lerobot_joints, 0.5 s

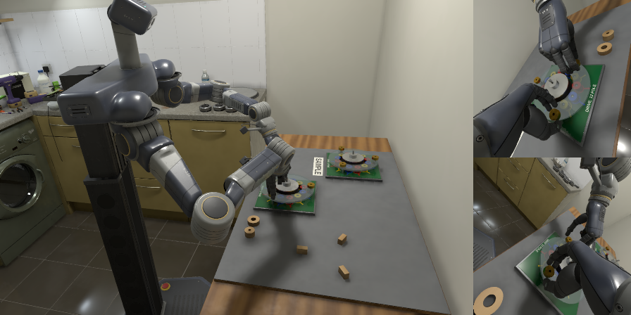R joints 42 65 -85 93 90 -68 -44, 444 -59 77, 1 0 -100, 2 100 0, 28, tips 15 25 124, 23 68 125, 6 68 125, -10 40 62, -21 40 55. L joints 48 75 -97 100 74 -49 0, 480 85 76, -1 0 -100, -59 81 0, 27, tips 15 -26 124, 24 -68 125, 6 -68 125, -10 -41 62, -21 -39 55. Torso joints 615. Base. Camera 345 -1016 707, -1 89 -45, 100 -2 -6
{"right_j1.pos": 41.9, "right_j2.pos": 65.0, "right_j3.pos": -84.8, "right_j4.pos": 92.6, "right_j5.pos": 89.6, "right_j6.pos": -68.0, "right_j7.pos": -44.4, "right_grip.pos": 29, "right_thumb_x.pos": 14.7, "right_thumb_y.pos": 25.3, "right_thumb_z.pos": 123.9, "right_index_x.pos": 23.4, "right_index_y.pos": 67.9, "right_index_z.pos": 125.4, "right_middle_x.pos": 6.4, "right_middle_y.pos": 68.4, "right_middle_z.pos": 125.1, "right_ring_x.pos": -9.9, "right_ring_y.pos": 39.7, "right_ring_z.pos": 62.1, "right_little_x.pos": -21.4, "right_little_y.pos": 39.7, "right_little_z.pos": 55.5, "left_j1.pos": 47.6, "left_j2.pos": 75.2, "left_j3.pos": -96.9, "left_j4.pos": 99.8, "left_j5.pos": 74.5, "left_j6.pos": -49.0, "left_j7.pos": -0.2, "left_grip.pos": 28, "left_thumb_x.pos": 15.0, "left_thumb_y.pos": -26.0, "left_thumb_z.pos": 124.0, "left_index_x.pos": 23.9, "left_index_y.pos": -67.9, "left_index_z.pos": 125.2, "left_middle_x.pos": 5.7, "left_middle_y.pos": -67.6, "left_middle_z.pos": 124.6, "left_ring_x.pos": -9.8, "left_ring_y.pos": -40.5, "left_ring_z.pos": 61.7, "left_little_x.pos": -21.3, "left_little_y.pos": -38.7, "left_little_z.pos": 54.8, "t1.pos": 614.5, "forward.pos": 0.0, "left.pos": 0.0, "turn_left.pos": 0.0}

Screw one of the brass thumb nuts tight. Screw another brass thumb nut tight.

{"right_j1.pos": 25.1, "right_j2.pos": 69.9, "right_j3.pos": -80.2, "right_j4.pos": 70.6, "right_j5.pos": 104.5, "right_j6.pos": -92.6, "right_j7.pos": -90.4, "right_grip.pos": 28, "right_thumb_x.pos": 14.9, "right_thumb_y.pos": 25.4, "right_thumb_z.pos": 123.9, "right_index_x.pos": 23.5, "right_index_y.pos": 67.4, "right_index_z.pos": 125.4, "right_middle_x.pos": 6.3, "right_middle_y.pos": 67.6, "right_middle_z.pos": 125.1, "right_ring_x.pos": -9.9, "right_ring_y.pos": 39.7, "right_ring_z.pos": 65.0, "right_little_x.pos": -21.3, "right_little_y.pos": 38.5, "right_little_z.pos": 59.0, "left_j1.pos": 41.4, "left_j2.pos": 62.9, "left_j3.pos": -91.3, "left_j4.pos": 109.0, "left_j5.pos": 33.5, "left_j6.pos": -75.7, "left_j7.pos": 55.7, "left_grip.pos": 28, "left_thumb_x.pos": 15.1, "left_thumb_y.pos": -25.6, "left_thumb_z.pos": 124.0, "left_index_x.pos": 23.7, "left_index_y.pos": -67.1, "left_index_z.pos": 125.2, "left_middle_x.pos": 5.7, "left_middle_y.pos": -67.3, "left_middle_z.pos": 124.6, "left_ring_x.pos": -9.8, "left_ring_y.pos": -40.6, "left_ring_z.pos": 64.8, "left_little_x.pos": -21.2, "left_little_y.pos": -38.7, "left_little_z.pos": 59.2, "t1.pos": 613.4, "forward.pos": -0.1, "left.pos": 0.1, "turn_left.pos": 0.0}
